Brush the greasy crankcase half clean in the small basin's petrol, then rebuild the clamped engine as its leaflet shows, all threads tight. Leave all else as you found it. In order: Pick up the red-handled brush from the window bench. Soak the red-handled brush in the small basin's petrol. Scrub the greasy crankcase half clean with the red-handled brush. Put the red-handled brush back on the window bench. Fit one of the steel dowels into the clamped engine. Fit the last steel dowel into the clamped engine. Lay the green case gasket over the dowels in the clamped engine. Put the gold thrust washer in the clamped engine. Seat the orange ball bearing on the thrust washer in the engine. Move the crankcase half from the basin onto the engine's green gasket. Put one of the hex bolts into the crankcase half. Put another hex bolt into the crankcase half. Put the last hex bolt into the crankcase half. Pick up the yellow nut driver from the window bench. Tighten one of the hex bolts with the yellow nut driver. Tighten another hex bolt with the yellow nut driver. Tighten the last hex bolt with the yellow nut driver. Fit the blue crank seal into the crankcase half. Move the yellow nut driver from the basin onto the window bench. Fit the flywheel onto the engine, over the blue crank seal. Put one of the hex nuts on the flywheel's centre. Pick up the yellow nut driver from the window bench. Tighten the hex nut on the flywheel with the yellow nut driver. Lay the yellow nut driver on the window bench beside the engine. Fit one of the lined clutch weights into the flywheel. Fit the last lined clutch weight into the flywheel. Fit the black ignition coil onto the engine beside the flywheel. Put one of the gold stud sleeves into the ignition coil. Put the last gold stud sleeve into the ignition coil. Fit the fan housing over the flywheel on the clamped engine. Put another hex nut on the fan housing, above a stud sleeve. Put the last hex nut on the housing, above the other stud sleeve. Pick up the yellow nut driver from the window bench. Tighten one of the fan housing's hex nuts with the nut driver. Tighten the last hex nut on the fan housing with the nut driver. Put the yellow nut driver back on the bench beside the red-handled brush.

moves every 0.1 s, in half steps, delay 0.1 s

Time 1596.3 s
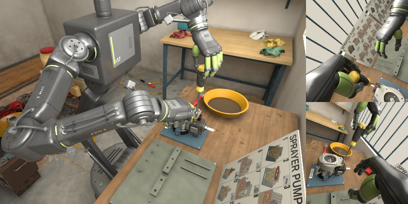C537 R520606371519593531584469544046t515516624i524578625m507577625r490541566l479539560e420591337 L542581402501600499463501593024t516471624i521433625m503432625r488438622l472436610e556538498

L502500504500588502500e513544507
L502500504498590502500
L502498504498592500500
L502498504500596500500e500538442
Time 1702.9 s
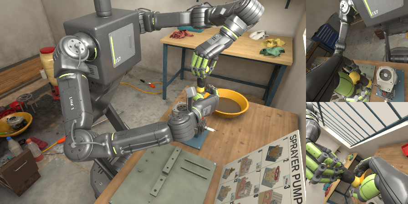C537 R544595399497504600600504503034t515522624i524571625m506572626r490539563l478540557e447612349 L543581402499600501598500522022t515472624i522435625m504435626r488441622l472439609e553553473

Rm501500500r500501502
Rl501500501
hold
Rl500499501
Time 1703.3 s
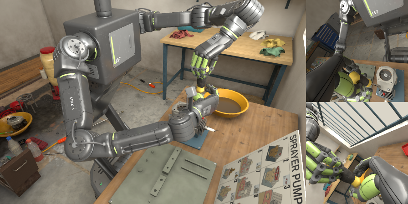C537 R544595400497504600600504503034t515522624i524571625m507572626r490540566l479540559e447612350 L543581402499600501598500522022t515472624i522435625m504435626r488441622l472439609e553553473

hold
Rt500504500i500495500m500494500
hold
Rt500504500i500495500m500494500
Rt500503500i500495500m500494500
Rt500503500i500495500m500499499
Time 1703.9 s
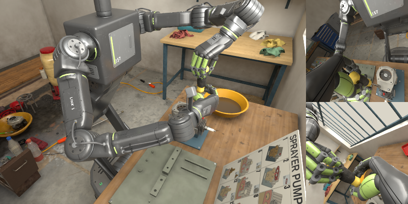C537 R544596400497504600600504503025t515526624i524566625m507566626r490540566l478539560e447612350 L543581402499600501598500522022t515472624i522435625m504435626r488441622l472439609e553553473

Rt500499500i500494500
Rt500505499i499497499m499495498l501500499
Rt501516496i498493497m499489497r500500497l501501498
Rt502526491i498488495m499485494l501500497 Lt502481494i498512496m501511495
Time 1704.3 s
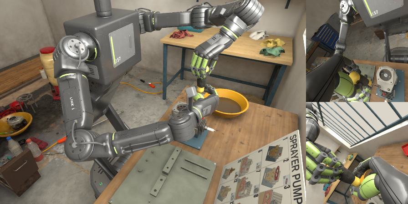C537 R544596400497504600600504503022t515527624i524563626m506565625r490540566l479539559e447612350 L543581402499600501598500522022t515472624i522434625m504435626r488441622l472439609e553553473

Rt503528490i498487495m499485494r500500497l501500497 Lt502482495i498511497m501511496
Ri498486495m499484493r500500497
Rr500500497l501500498 Lt502481494m500510496
Rr500500497l500500498
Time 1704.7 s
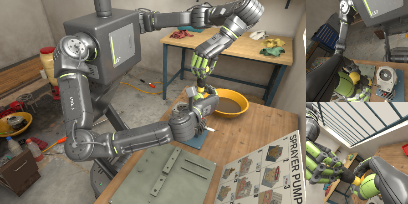C537 R544595400497504600600504503019t515529624i524563625m506564626r490540562l479539556e447612350 L543581402499600501598500521023t515473625i521434625m505435626r488441622l472439609e553553473

Rr500500497l500500498
Lt502480494i499512496m500511496
Rr500501497l500501498 Lt502475492i499514496m500512496
R500496502 L500496504t503473490i499515495m501513495
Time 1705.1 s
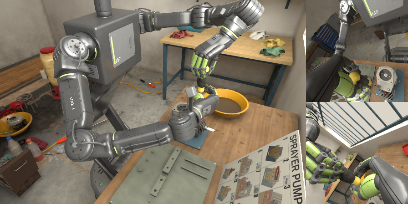C537 R544595400497504600600504503019t515529624i524563625m506564626r490540559l479539554e447612350 L543581402499600501598500521023t515472624i521434625m504435626r488441622l472439609e553553473

R500494502 L500492504
R498490502r499501499l500501499 L498490504t503476492i499513496m501512495
R498488502 L498488504t503475491i499515495
R498486502 L498484504t503473491m500513495
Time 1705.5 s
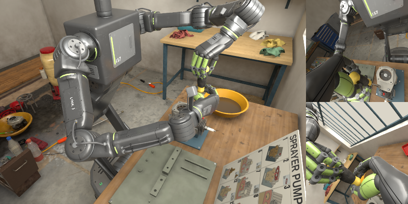C537 R544595400497505600600505503019t514529624i523562625m505564626r490541557l478541552e447612350 L543581402499600501598501521023t515472624i521434625m505435626r488441622l472439609e553553473

R498484504r500502499l500501499 L498482504
hold
hold
hold
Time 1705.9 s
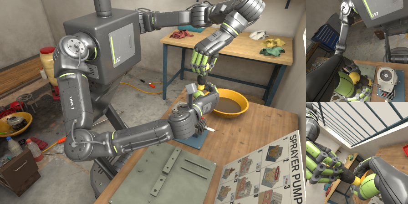C537 R544593400497504600600504503019t515529624i524562625m506564626r490543556l478542551e447611349 L543579402499600500598500521023t515472624i521435625m504435626r488441622l472439609e552552473

hold
hold
hold
hold
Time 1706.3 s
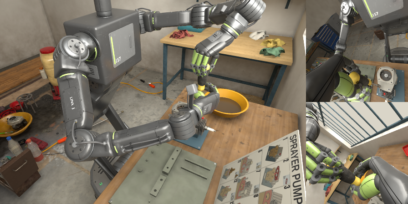C537 R544593400497504600600504503019t515529624i524562625m506564626r490543556l478542551e447611349 L543579402499600501598501521023t515472624i521435625m504435626r488441622l472439609e552552473

hold
hold
Lt503479493i499511496m501510496
Rt502526490m500485494 Lt501493498i500504499m500503499
Lt500501500i500499500m500499500r500499500l500499500
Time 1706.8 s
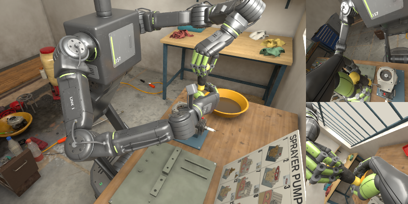C537 R544593400497504600600504503019t515529624i524562625m506563626r490543556l478542551e447611349 L543579402499600501598501521023t515473624i521435625m505435626r488441622l472439609e552552473

Lt500503500i500497500m500497500r500496500l500496500
Lt500504500i500495500m500495500r500494500l500494500
Lt501516500i499483500m500488499r500481500l500483501
Li499482500m500484499l500483501
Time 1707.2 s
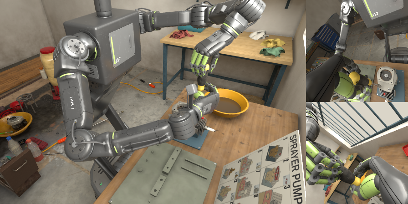C537 R544593400497504600600504503019t515528624i523561625m506563626r490543556l478542551e447611349 L543579402499600501598500521033t514477624i522429625m504430626r487435622l472434609e552552473

Li500490500m500489499r500488500l501486500
Lt500503500i500499500r500492499l500491499
Ll500495499
Lr500497500
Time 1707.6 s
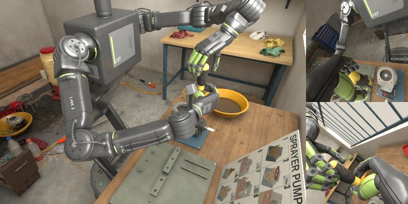C537 R544593400497504600600504503019t515528624i523561625m506563626r490543556l478542551e447611349 L543579402499600501598500521059t515490625i521416625m504416625r487418622l472415610e552552473

hold
hold
R500496504 L498486504
R500492504 L498470504
R498486504 L498454504e487468489
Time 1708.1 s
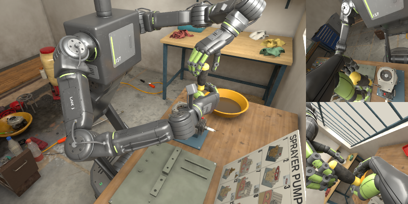C537 R544593400497504600600504503019t515528624i523561625m506563626r490543556l478542551e447611349 L543577402499600501598500521059t515490625i521417625m504416625r487416622l472414609e552552472

R498484502 L498444504
R498482500 L498438504
R496482500 L500436504
R496484498 L500440504500500498500
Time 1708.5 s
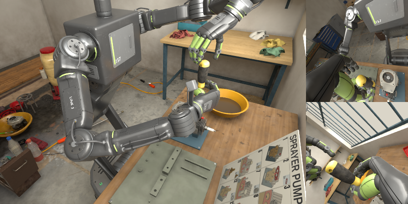C537 R544590400497505600600504503019t515528624i523561625m506563626r490543556l478542551e448610348 L543565402499600500598501521059t515490625i521417625m504416625r487416622l472414609e549545470

R496484498 L498450504
R496490500 L498472504
L498490504
R500498502
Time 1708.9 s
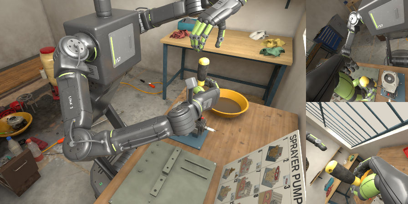C537 R543588399497504600600504503019t515528624i523561625m506563626r490543556l478542551e447609348 L543556402500600501598500521059t515490625i521417625m504416625r487416622l472414609e545539467

hold
hold
hold
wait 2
Rt502528490i498488496m500487495
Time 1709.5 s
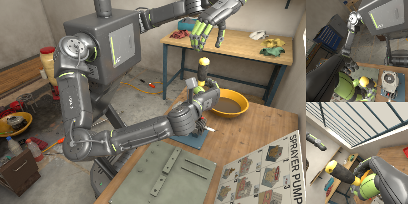C537 R543588399497504600600504503019t515528624i523561625m506563626r490543556l478542551e447609348 L543556402500600501598500521059t515490625i521417625m504416625r487416622l472414609e545539466

hold
hold
L509498527500484500500
L519500552500468500500e548508581
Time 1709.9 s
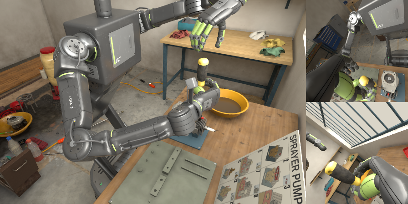C537 R543588398497504600600504503019t514528624i523561625m507563626r490543556l478542551e447609348 L543556402500600501597500523059t515490625i521417625m504416625r487416622l472414609e545539466

L529504569498464500500e550510600
L530510576498464502500e542514603
L530518577500464502500e536526600
L528526575500464500500e528530599
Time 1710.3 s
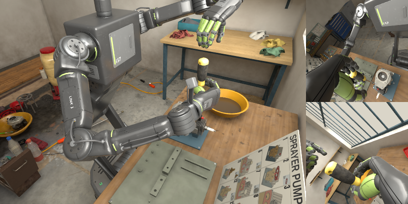C537 R544588399497505600600504503019t514528624i523561625m507563626r490543556l478542551e447609348 L550558417500600500587500549059t515490625i521417625m504416625r487416622l472414609e555541488

L527534573500464500500e517526604
L525542569500464500500
L520540558500466500500
L515536546500470502500
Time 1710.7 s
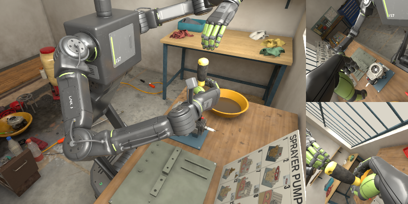C537 R543588399497504600600504503019t514528624i523561625m507563626r490543556l478542551e447609348 L556567432501600500570500571059t515490625i521417625m504416625r487416622l472414609e559547511

L509520525500484500500
L501506506500496500500
hold
Rt504528489m498486494
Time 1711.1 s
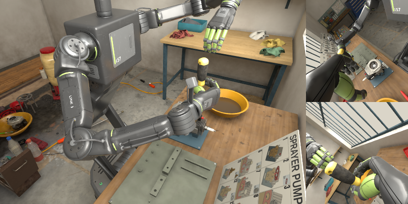C537 R544588399497505600600504503019t514528624i523561625m507563626r490543556l478542551e447609348 L558571437500600500562500578059t515490625i521417625m504416625r487416622l472414609e559551520

hold
hold
L498496502
hold
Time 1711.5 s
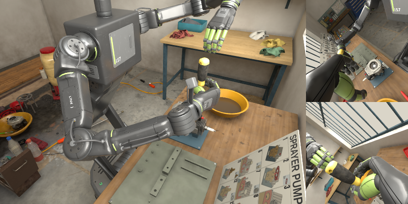C537 R543588399497505600600504503019t514528624i523561625m506563626r490543556l478542551e447609348 L558571436500600500563500578059t515490625i521417625m504416625r487416622l472414609e559551520

hold
hold
R496498500 L496498498
R492498495 L495498493 B500501503
R489496489500502500500 L493498487500502500500 B500502507
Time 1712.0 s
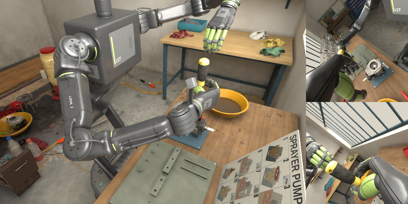C537 R543588399497505600600504503019t514528624i523561625m506563626r490543556l478542551e447609348 L558571436500600500563500578059t515490625i521417625m504416625r487416622l472414609e559551520

R486496484500504500500 L492498483500504500500 B500503510
R482498478500506500500 L490498477500506500500 B500504512
R479498474500506498500e471492489 L487498471500506500500 B500505515
R475496469500506498500e467490487 L485498466500506500500 B500505517
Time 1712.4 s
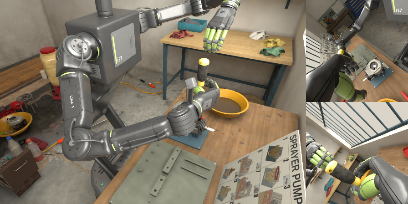C537 R543588398497504600600504503019t514528624i523561625m506563626r490543556l478542551e447609347 L558570436500600500563500578059t515490625i521417625m504416625r487416622l472414609e559550520

R473498467500508500500 L486498462500508500500 B500506519
R472498463500508500500 L482498458500508498500e501490456 B500507521
R470496463500508500500 L482498458498508498500e501490456 B500507522
R470496463500508500500 L484498458498508500500e501494454 B500506522
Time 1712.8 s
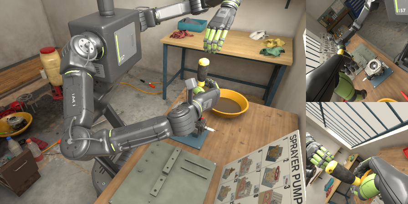C537 R543588398497504600600504503019t514528624i523561625m506563626r490543556l478542551e446607347 L558571436500600501563499578059t515490625i521417625m504416625r487416622l472414609e557549520

R470498463500508500500 L482498458500510500500 B499506522
R472498463500508500500 L482498458500510500500 B499507521
R473496467500508500500 L482498462498508500500 B500507519
R475496471500506500500 L485498466498506500500 B500506518
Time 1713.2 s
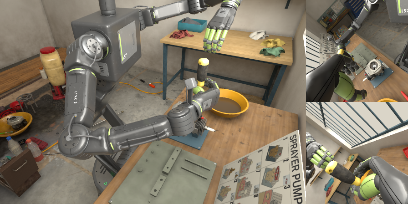C537 R543588398497504600600504502019t514528624i523561625m506563626r490543556l478542551e446605347 L558570436500600501563500578059t515490625i521417625m504416625r487416622l472414609e555548519

R479498474500506500500 L489498471500506500500 B500505516
R482498478 L489498475500506500500 B500504514
R486496482500504500500 L490498481 B500503511
R489498489 L493498487500502500500 B500502508
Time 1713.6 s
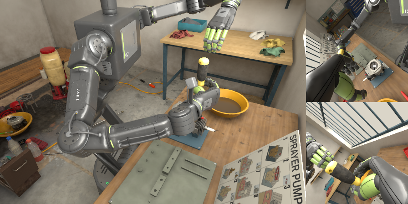C537 R543588399497504600600504503019t514528624i523561625m506563626r490543556l478542551e446603347 L558570436500600500563500578059t515490625i521417625m504416625r487416622l472414609e553547519

R492498495 L495498493 B500501505
R496496500
R498496502
hold
hold
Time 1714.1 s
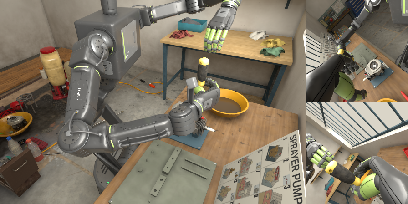C537 R543588398496505600600504503019t514528624i523561625m506563626r490543556l478542551e446602347 L558571436499600501562500578059t515490625i521417625m504416625r487416622l472414609e553547519

R501498506500494500500 L498484502500496500500
R505498511498486500500 L496468498498494500500
R509496515498478500500 L495460493498492500500
R510498517498472500500 L495460487500492500500
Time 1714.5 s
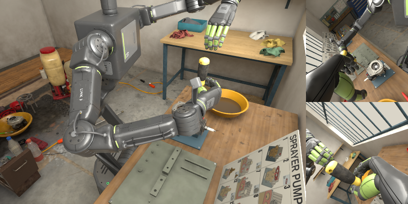C537 R544588400489505599599504511019t514528624i523561625m506563626r490543556l478542551e449603348 L558566435499600500560501580059t515490625i521417625m504416625r487416622l472414609e552546519

R512500519498468500500 L492464479500492500500
R514500520498466500500 L487470471500492498500
R512500521498466498500 L484478464500492498500
R512500521498466498500 L480486460500492500500
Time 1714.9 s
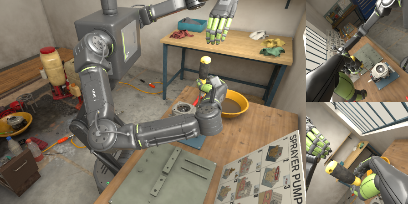C537 R546589403465506593594504535019t514528624i523561625m506563626r490543556l478542551e465605352 L556559429500600500555500584059t515490625i521417625m504416625r487416622l472414609e550541514

R512502521496468500500 L478492458500492500500e488486465
R510502521496470500500 L480496458498492500500e489488467
R508502521498470500500 L480500462498494500500e491494469
R510502519498472500500 L481502466500492500500
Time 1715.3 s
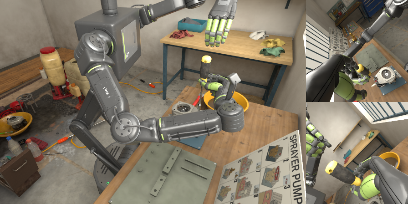C537 R548590407443508582582504557019t514528624i523561625m506563626r490543556l478542551e480604358 L552558419499600500550500587059t515490625i521417625m504416625r487416622l472414609e548538506

R508504517498476500500 L485504472500492500500
R505502515498482500500 L486504478498492500500
R501500510498490498500 L489506487498492500500
L493504493500494498500
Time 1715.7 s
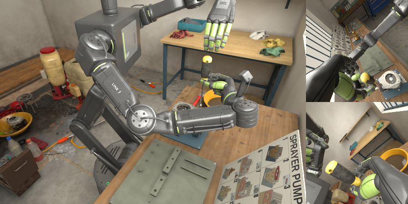C537 R550591410431509571572505569019t514528624i523561625m506563626r490543556l478542551e491601364 L549560413499600500544500590059t515490625i521417625m504416625r487416622l472414609e547537502

R498496504500500500500 L496502498500496498500
hold
L498498504
hold
hold
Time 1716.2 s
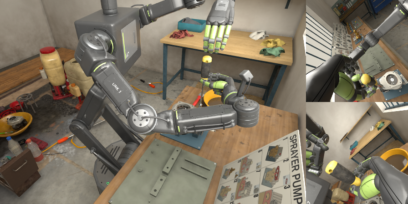C537 R550591410430509571572504570019t514528624i523561625m506563626r490543556l478542551e492601364 L548560411500600500542500591059t515490625i521417625m504416625r487416622l472414609e546537501

hold
L497498506
hold
hold
hold
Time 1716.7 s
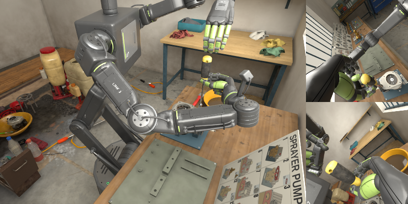C537 R550591410430509571572504570019t514528624i523561625m506563626r490543556l478542551e492601364 L549560412500600500542500591059t515490625i521417625m504416625r487416622l472414609e547537502

R500500504502500500500 L498506504t500497500i500501500m500501500r500504500l500504500
R499502506 L496516504t501488499i500506500m500503500
R499504506502500500500 L496530502t500496500i500502500m500501500
R501502506502500502500 L494540501t501487498i500508499m500505499
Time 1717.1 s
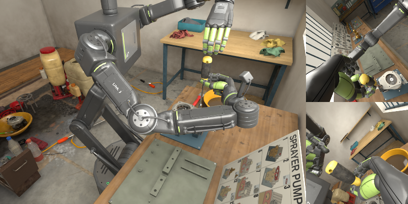C537 R550592410430509571572504570019t514528624i523561625m506563626r490543556l478542551e492601365 L548563412500600500542500591049t515483624i521420625m504418625r487419622l472418609e547539502

R499502506502500502500 L494548501t500503500i500501500m500502500e509522507
L496552504i500499500e509522509
R498498504 L496550504500500502500
L496544504
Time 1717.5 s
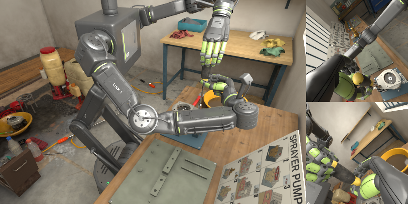C537 R550593411430507571572504570019t514528624i523561625m506563626r490543556l478542551e492602365 L548574412500600500542500591048t515484624i521422625m504420625r487420622l472418609e549543504

L498532504
L498520504
L498508504
hold
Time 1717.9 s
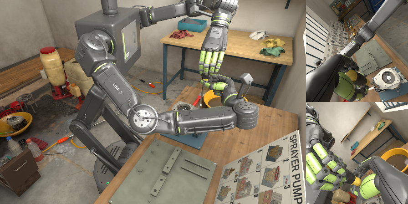C537 R550593411430507571572504570019t514528624i523561625m506563626r490543556l478542551e492602365 L547581412499600500542500591050t515485624i521421625m504420625r487420622l472418609e551548505

hold
R498500504
R498502504
R498502504
hold
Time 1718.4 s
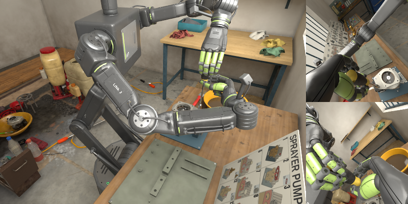C537 R550593411430507571572504570019t514528624i523561625m506563626r490543556l478542551e492602366 L547581412499600500542500591050t515485624i521421625m504420625r487420622l472418609e551548505

hold
R498498502 L498498502
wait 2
R498498504
R498500504
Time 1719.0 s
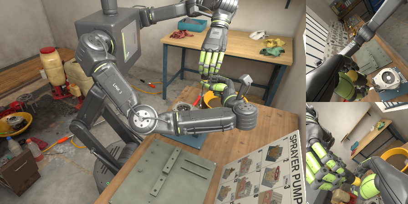C537 R550594411430507571572504570019t514528624i523561625m506563626r490543556l478542551e492602366 L547581411499600500542500591050t515485624i521421625m504420625r487420622l472418609e551548505

hold
R498498504
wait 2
R498498504
hold
R498500504
hold
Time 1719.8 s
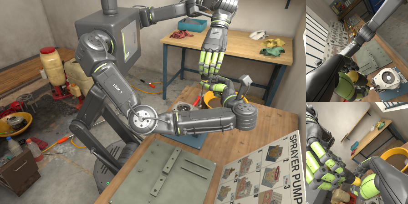C537 R550594411430507571572504570019t514528624i523561625m506563626r490543556l478542551e492602366 L547581411499600500542500591050t515485624i521421625m504420625r487420622l472418609e551548505

R498500502
hold
R498500504
R498500504
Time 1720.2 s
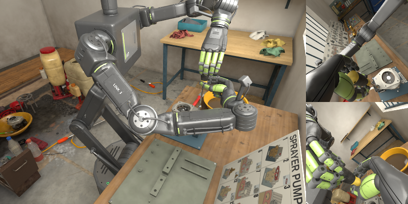C537 R550595411430507571572504570019t514528624i523561625m506563626r490543556l478542551e492603366 L547581411499600500542500591050t515485624i521421625m504420625r487420622l472418609e551548505

hold
hold
R498498502
R498500502
R498502504
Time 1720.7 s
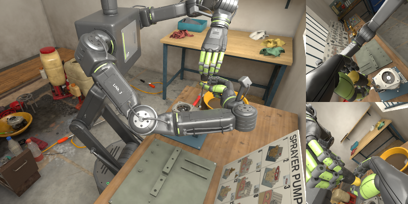C537 R550595411430507571572504570019t514528624i523561625m506563626r490543556l478542551e492603366 L547581411499600500542500591050t515485624i521421625m504420625r487420622l472418609e551548505

R498502504
hold
hold
Lt500495500i500505500m500505500r500505500l500505500
hold
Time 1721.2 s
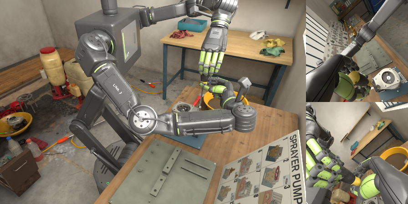C537 R550596411430507571572504570019t514528624i523561625m506563626r490543556l478542551e492603366 L547581411499600500542500591049t515485624i521421625m504420625r487420622l472418609e551548505

Li500505500m500505500r500505500l500505500
Lt500496500i500505500m500505500r500506500l500505500
Li500505500m500505500r500506500l500505500
Lt500496500i500505500m500505500r500506500l500505500
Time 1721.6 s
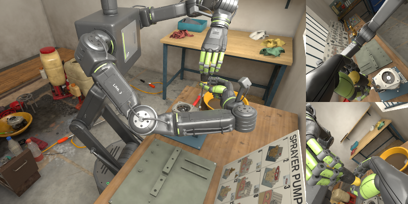C537 R550596411430507571572504570019t515528624i523561625m506563626r490543556l478542551e492603366 L547581411499600500542500591036t515479624i521428625m504428625r487428622l472426609e551548505

Lt500496500i500505500m500505500r500506500l500505500
Lt499496500i500505500m500505500r500506500l500505500
Lt499496500i500499500m500505500r500506500l500505500
Lt500496500i500499500m499500500r500506500l500505500
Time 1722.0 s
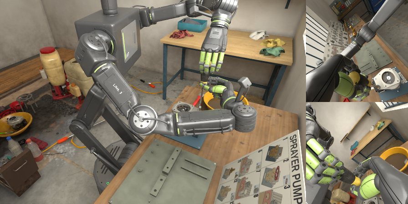C537 R550596411430507571572504570019t515529624i523562625m506563626r490543556l478542551e492603366 L547581411499600500542500591027t515475624i521433626m504433625r487436622l472432609e551548505

L500498504t501492498i500506498m500502499r500503500l500504500
Rm500487495 Lt502477492i499515496m500507497
Lt504464484i499522492m501512495
Lt504464484i499523492m500512495
Lt502473490i500519495m500510497
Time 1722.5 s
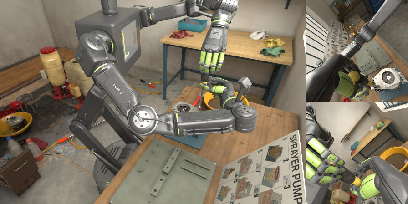C537 R550596411430507571572504570019t515528624i523561625m506563626r490543556l478542551e492603366 L548581411499600500542500591023t516470624i521433625m504433625r487440622l472437609e551548505

Lt502475491i500518495
Lt502475490m501510496
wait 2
R496498502500514500500t504538482i498483494m499482492 L498498504500514500500
R492500501500528500500t505540480i497482493m499481491e449516471 L498498504500528500500
